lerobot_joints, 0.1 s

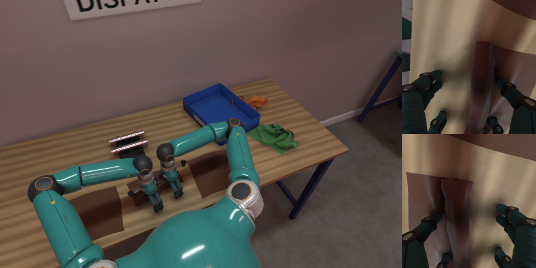R joints 99 58 -68 125 90 -91 -96, 387 -107 18, -1 -1 -100, -100 -9 1, 100, tips 0 -59 145, 12 58 147, -12 58 146. L joints 120 41 -87 115 -83 77 104, 375 -6 21, -1 0 -100, 100 9 -1, 100, tips 0 60 146, 12 -57 147, -12 -58 147. Torso joints 411. Base. Camera -181 104 977, 58 -37 -72, -53 -85 1
{"right_j1.pos": 98.9, "right_j2.pos": 58.1, "right_j3.pos": -67.9, "right_j4.pos": 125.4, "right_j5.pos": 90.1, "right_j6.pos": -91.0, "right_j7.pos": -95.9, "right_grip.pos": 79, "right_thumb_x.pos": 0.0, "right_thumb_y.pos": -59.1, "right_thumb_z.pos": 145.5, "right_index_x.pos": 11.5, "right_index_y.pos": 57.5, "right_index_z.pos": 146.6, "right_middle_x.pos": -11.5, "right_middle_y.pos": 58.2, "right_middle_z.pos": 146.4, "left_j1.pos": 119.9, "left_j2.pos": 40.7, "left_j3.pos": -86.8, "left_j4.pos": 114.8, "left_j5.pos": -82.7, "left_j6.pos": 76.9, "left_j7.pos": 103.6, "left_grip.pos": 79, "left_thumb_x.pos": 0.0, "left_thumb_y.pos": 59.6, "left_thumb_z.pos": 145.8, "left_index_x.pos": 11.5, "left_index_y.pos": -57.4, "left_index_z.pos": 146.9, "left_middle_x.pos": -11.5, "left_middle_y.pos": -57.7, "left_middle_z.pos": 146.9, "t1.pos": 410.7, "forward.pos": 0.0, "left.pos": 0.0, "turn_left.pos": 0.0}

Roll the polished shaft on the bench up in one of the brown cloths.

{"right_j1.pos": 98.8, "right_j2.pos": 58.1, "right_j3.pos": -67.9, "right_j4.pos": 124.8, "right_j5.pos": 90.0, "right_j6.pos": -91.0, "right_j7.pos": -96.5, "right_grip.pos": 79, "right_thumb_x.pos": 0.0, "right_thumb_y.pos": -59.3, "right_thumb_z.pos": 145.9, "right_index_x.pos": 11.5, "right_index_y.pos": 57.6, "right_index_z.pos": 147.0, "right_middle_x.pos": -11.5, "right_middle_y.pos": 58.3, "right_middle_z.pos": 147.1, "left_j1.pos": 119.9, "left_j2.pos": 40.7, "left_j3.pos": -86.8, "left_j4.pos": 114.6, "left_j5.pos": -82.7, "left_j6.pos": 77.0, "left_j7.pos": 103.4, "left_grip.pos": 79, "left_thumb_x.pos": 0.0, "left_thumb_y.pos": 59.5, "left_thumb_z.pos": 145.8, "left_index_x.pos": 11.5, "left_index_y.pos": -57.7, "left_index_z.pos": 146.8, "left_middle_x.pos": -11.5, "left_middle_y.pos": -57.8, "left_middle_z.pos": 146.9, "t1.pos": 410.7, "forward.pos": 0.0, "left.pos": 0.0, "turn_left.pos": 0.0}
